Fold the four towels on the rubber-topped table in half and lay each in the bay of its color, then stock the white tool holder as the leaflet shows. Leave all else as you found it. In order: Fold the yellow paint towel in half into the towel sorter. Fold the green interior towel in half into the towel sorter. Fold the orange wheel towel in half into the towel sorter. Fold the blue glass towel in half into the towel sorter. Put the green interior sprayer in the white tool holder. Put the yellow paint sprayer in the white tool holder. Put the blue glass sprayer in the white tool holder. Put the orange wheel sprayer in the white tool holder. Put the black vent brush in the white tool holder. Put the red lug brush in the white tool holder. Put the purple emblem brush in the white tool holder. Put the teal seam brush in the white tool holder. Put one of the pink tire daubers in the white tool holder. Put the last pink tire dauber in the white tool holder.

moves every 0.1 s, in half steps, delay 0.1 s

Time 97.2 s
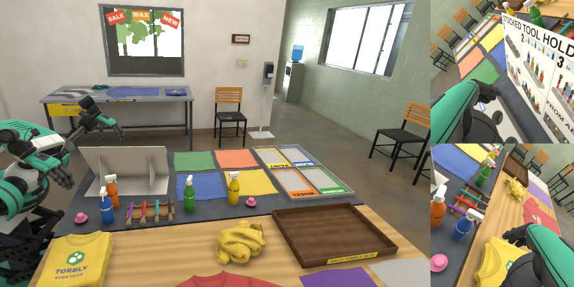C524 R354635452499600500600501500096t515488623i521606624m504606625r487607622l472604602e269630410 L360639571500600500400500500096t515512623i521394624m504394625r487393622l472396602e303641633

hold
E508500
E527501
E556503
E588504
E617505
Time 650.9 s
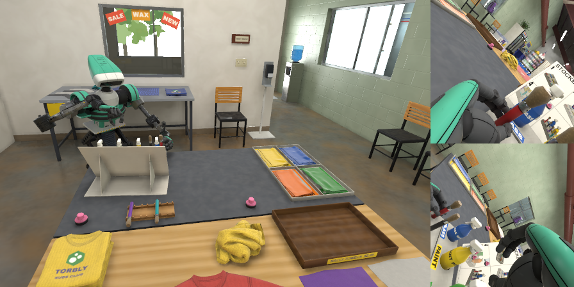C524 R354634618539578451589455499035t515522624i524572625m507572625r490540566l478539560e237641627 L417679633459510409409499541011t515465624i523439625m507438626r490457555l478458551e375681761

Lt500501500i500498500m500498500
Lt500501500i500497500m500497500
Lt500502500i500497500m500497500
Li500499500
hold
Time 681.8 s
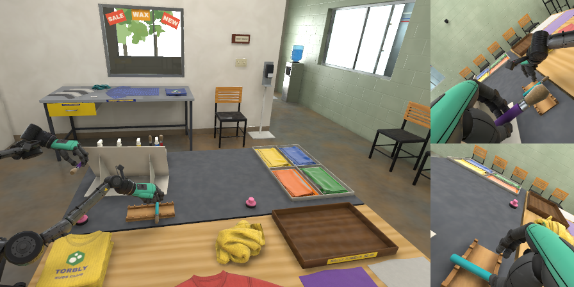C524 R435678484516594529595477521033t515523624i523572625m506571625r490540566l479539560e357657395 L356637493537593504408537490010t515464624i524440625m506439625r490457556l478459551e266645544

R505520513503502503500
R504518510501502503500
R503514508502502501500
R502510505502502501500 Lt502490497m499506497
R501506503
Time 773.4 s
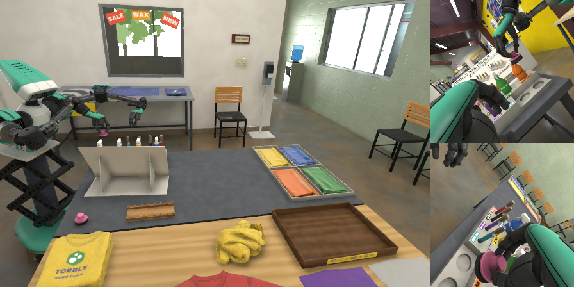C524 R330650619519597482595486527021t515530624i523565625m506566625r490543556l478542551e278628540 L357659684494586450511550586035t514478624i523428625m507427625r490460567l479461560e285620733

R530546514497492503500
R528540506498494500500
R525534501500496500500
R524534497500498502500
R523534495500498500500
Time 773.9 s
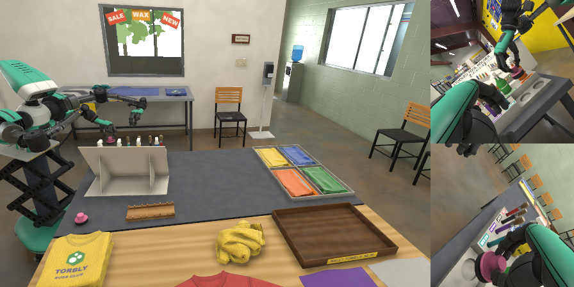C524 R338662621518597481594489533021t515530624i523565625m506566625r490543556l478542551e280633543 L357659684494586450511550586035t514478624i523428625m507427625r490460567l479461560e285620733

R521532495500498500500
R521530493500498500500
R519528494
R517528494
R513524495500498500500
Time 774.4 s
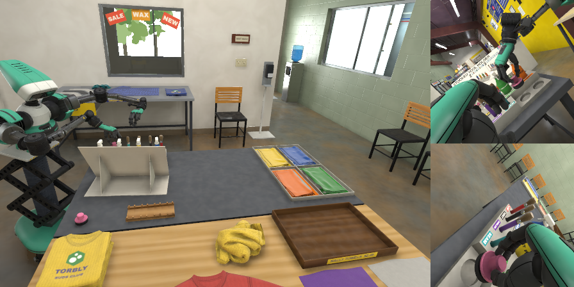C524 R344671620517597481593490535021t515530624i523565625m506566625r490543556l478542551e279638542 L357659684494586450511550586035t514478624i523428625m507427625r490460567l479461560e285620733

R509522496
R507520496
R505518497
R503518497
R503518497
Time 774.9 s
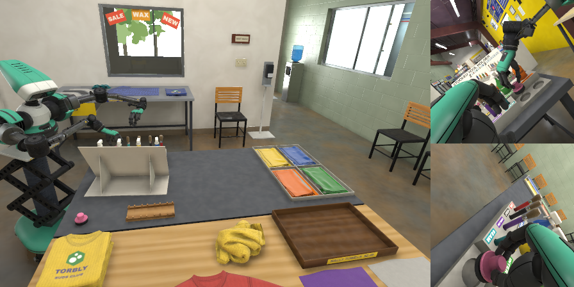C524 R346676619517597481593490536021t515530624i523565625m506566625r490543556l478542551e279640542 L357659684494586450511550586035t514478624i523428625m507427625r490460567l479461560e285620733

R503516497
R502514498
R502512498
R502510498
R502506500
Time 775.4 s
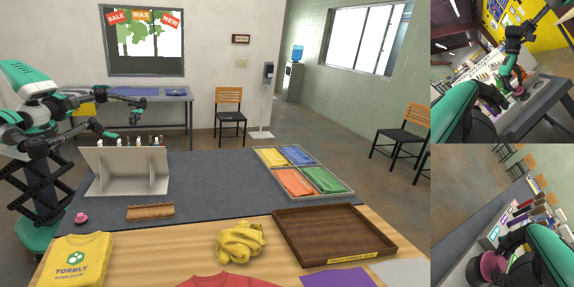C524 R347681618517597481593490536021t515530624i523565625m506566625r490543556l478542551e278643542 L357659684494586450511550586035t514478624i523428625m507427625r490460567l479461560e285620733

R500504500
hold
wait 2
R500500500
R500502500
R498504498
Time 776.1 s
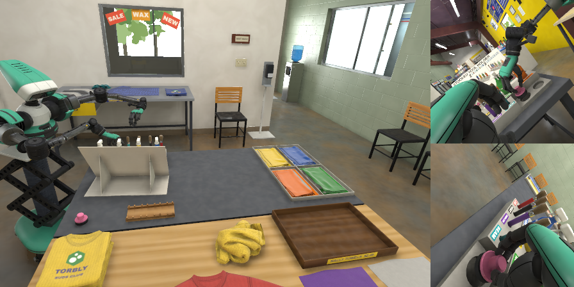C524 R347682618517597481593490536021t515530624i523565625m506566625r490543556l478542551e278643541 L357659684494586450511550586035t514478624i523428625m507427625r490460567l479461560e285620733

R498506498
R498506498
R498506498
R498506498
R498506498
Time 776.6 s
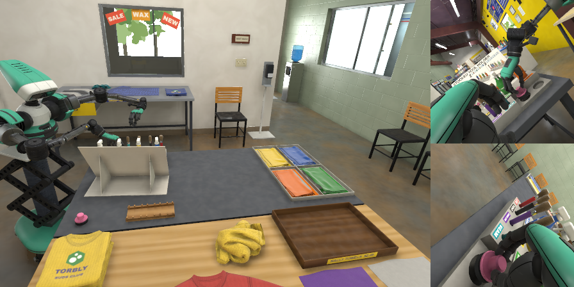C524 R347684618517597481593490536021t515530624i523565625m506566625r490543556l478542551e278644541 L357659684494586450511550586035t514478624i523428625m507427625r490460567l479461560e285620733

hold
R498502498
hold
Rt501516495i500494499
hold
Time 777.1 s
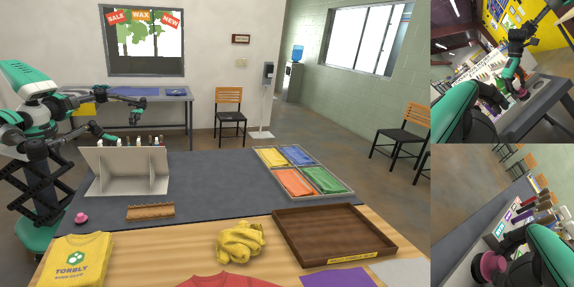C524 R346685617517597481593490536021t515530624i523565625m506566625r490543556l478542551e277645541 L357659684494586450511550586035t514478624i523428625m507427625r490460567l479461560e285620733

hold
hold
R500500500
R500502500
R500504500
R498504500
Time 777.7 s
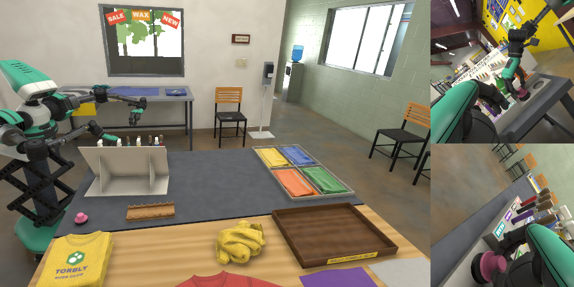C524 R346685617517597481593490536021t515530624i524565626m506566625r490543556l478542551e277645541 L357659684494586450511550586035t514478624i523428625m507427625r490460567l479461560e285620733

R498506500
R500506500
R500506500
R500506500
R498508500
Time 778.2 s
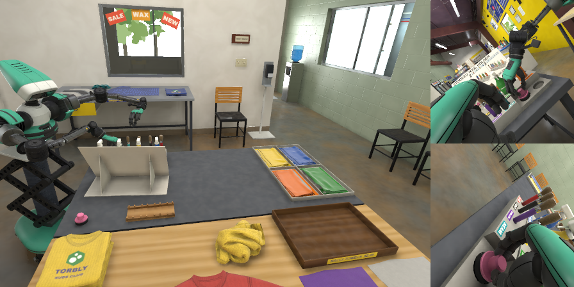C524 R346687617517597481593490536021t515530624i524565626m506566625r490543556l478542551e277646541 L357659684494586450511550586035t514478624i523428625m507427625r490460567l479461560e285620733

R498506500
R500506500
R500504500
R500504500
hold
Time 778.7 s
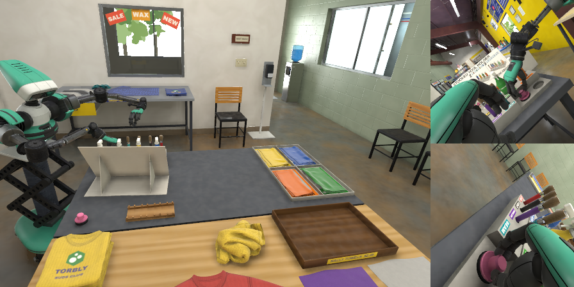C524 R346689617517597481593490536021t515530624i524565626m506566625r490543556l478542551e277647541 L357659684494586450511550586035t514478624i523428625m507427625r490460567l479461560e285620733

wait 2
R500502500t501508498i499497499m500496499
Rt501500500i500499500m500499500
Rt500499500i500501500m500501500
Rt500499500i500502500m500502500
Rt500498500i500502500m500502500
Rt500499500
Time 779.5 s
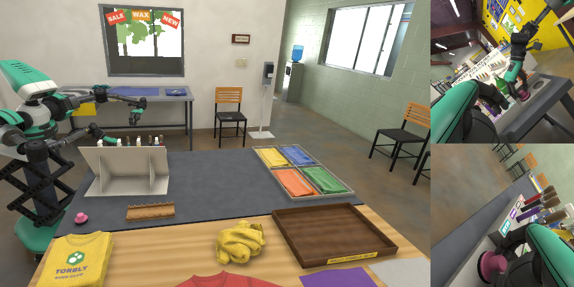C524 R346689618517597481593490536025t515528624i524567626m507568625r490543556l478542551e277647541 L357659684494586450511550586035t514478624i523428625m507427625r490460567l479461560e285620733

Rt500496500i500504500m500503500
Rm500502500r500498503l500499503
R500500500t500496500r500497504
Rr500498506l501498506e502492500
Rl500499503
hold
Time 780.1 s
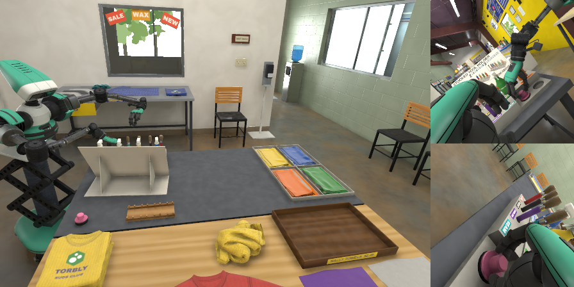C524 R346689618517597481593490536033t515523624i524571626m507571625r490540560l478540554e277646541 L357659684494586450511550586035t514478624i523428625m507427625r490460567l479461560e285620733

Rr500500502l500500502
Rr500500502
Rr500500502
Rr500500502l501500501
Rl501500501
R498498500
R498494500l500499501
R498486500
R496480501
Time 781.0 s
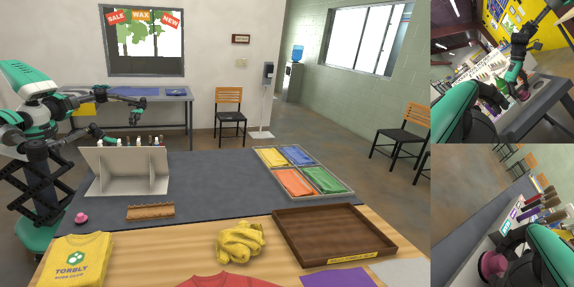C524 R346689618517597481593490536033t515523624i524572626m507571625r490540566l479539559e277646541 L357659684494586450511550586035t514478624i523428625m507427625r490460567l479461560e285620733

R494476501
R494472501
R494468499
R494466499
R490466500
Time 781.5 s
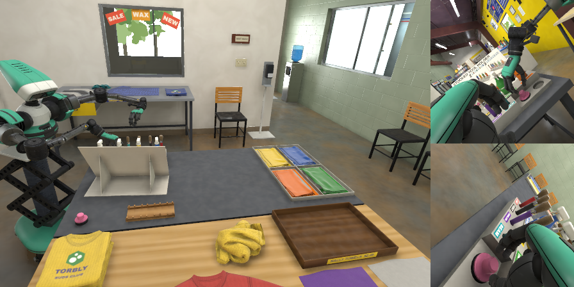C524 R345682618518597481593490536033t515523624i524572626m507571625r490540566l478539559e278643541 L357659684494586450511550586035t514478624i523428625m507427625r490460567l479461560e285620733

R488464501
R484460500499500496500m500501500
R479458496501502494500
R475456497503502493500e495480487
R471454496503502493500
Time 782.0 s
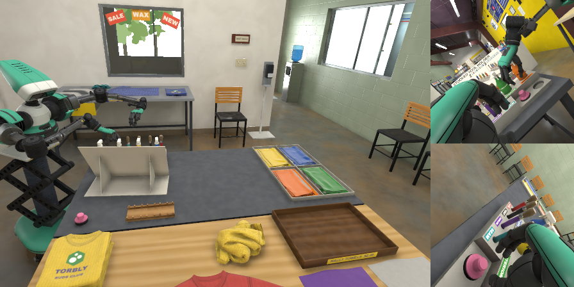C524 R341672618520596481593488535034t515523624i524572626m507572625r490540566l478539559e277640539 L357659684494586450511550586035t514478624i523428625m507427625r490460567l479461560e285620733

R469452497503500493500t500499501
R467452497503500493500
R468450495501502494500t500499500
R468450495501502496500
R468452493502502500500i500501500m500501500
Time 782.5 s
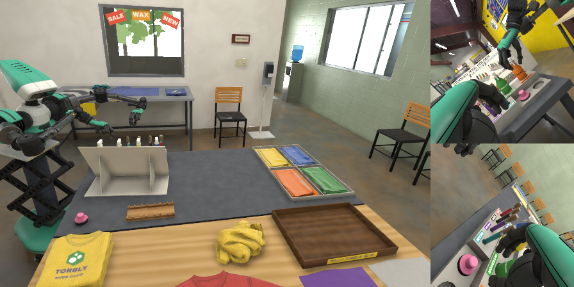C524 R333659617526595483592480534035t515522625i524572626m507572625r490540566l478539559e276635536 L357659684494586450511550586035t514478624i523428625m507427625r490460567l479461560e285620732

R467450491502504502500e498476492
R464448485502504502500t500499500i500501500e494468491
R461446480502504502500
R459444474503506503500i500501500m500501500
R458448468503508505500
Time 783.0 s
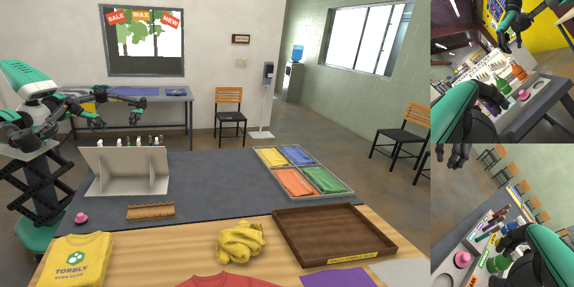C524 R324645614526595485593479530037t515521624i524573626m507573626r490540566l478539559e274628533 L357659684494586450511550586035t514478624i523428625m507427625r490460567l479461560e285620732

R462450465503508503500t500499500
R468452464503506503500
R475458460501506504500t500499500i500501500m500501500
R480466457500506502500
R490474453500508502500t500499500
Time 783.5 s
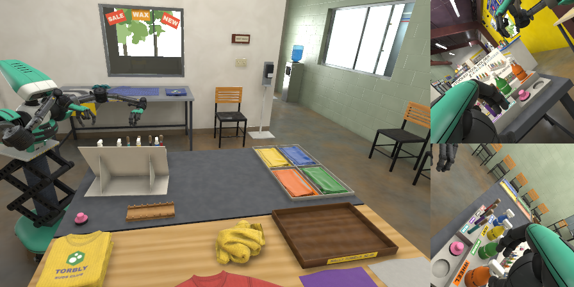C524 R314632605523596486595481524039t515520624i524574626m507574626r490540566l478539559e270624528 L357659684494586450511550586035t514478624i523428625m507427625r490460567l479461560e285620732

R497480449
R503484440500506500500
R503486428498506498500
R502486418498506498500t500499500i500501500m500501500e444504449
R501488412500506498500e433506447
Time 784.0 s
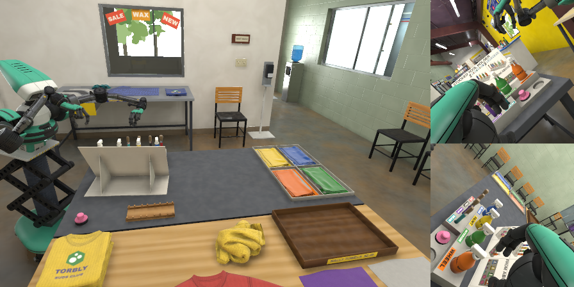C524 R313627590522596485596481518040t515519624i524574626m507575626r490540566l478539559e261624519 L357659684494586450511550586035t514478624i523428625m507427625r490460567l479461560e285620732

R502488405500508498500e430512450
R503488401498506498500e424512453
R503492401498506498500t500499500i500501500e422508460
R503492403498506498500
R504494407498504498500m500501500
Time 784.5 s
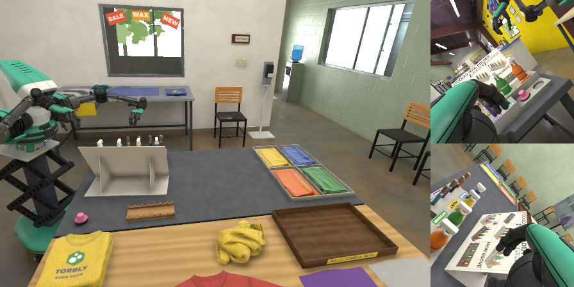C524 R313624564522596483597480513042t515518624i524575626m507575626r490540566l478539559e241626506 L357659684494586450511550586035t514478624i523428625m507427625r490460567l479461560e285620733

R503496411498504498500
R504500417498504498500
R507506421
R510512424498504500500
R514520425496504501500
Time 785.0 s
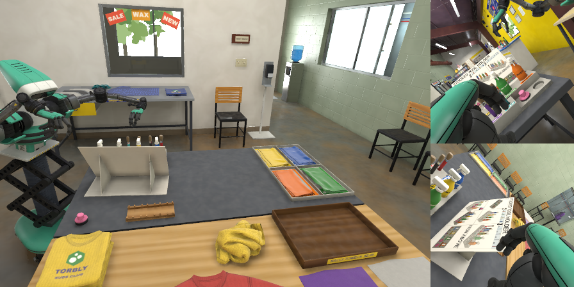C524 R313624540523595480597479510043t515518624i524576626m507576626r490540566l478539559e223628502 L357659684494586450511550586035t514478624i523428625m507427625r490460567l479461560e285620733

R519530426
R523536427496502501500
R525540429496502501500t500499500i500501500
R528544432496502501500
R529548436496502501500
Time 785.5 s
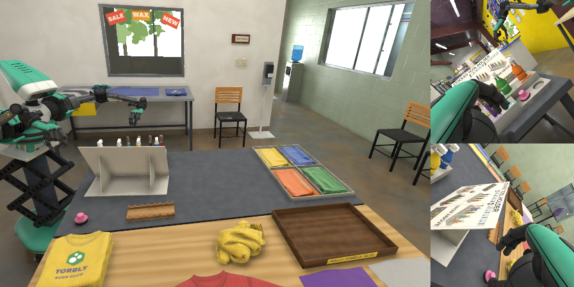C524 R318632520521595477598480508044t515518624i524576626m507576626r490540566l478539559e213628501 L357659684494586450511550586035t514478624i523428625m507427625r490460567l479461560e285620733

R529548438496502501500
R530546440m500501500
R531544444498502500500
R532544450
R534544451498502500500
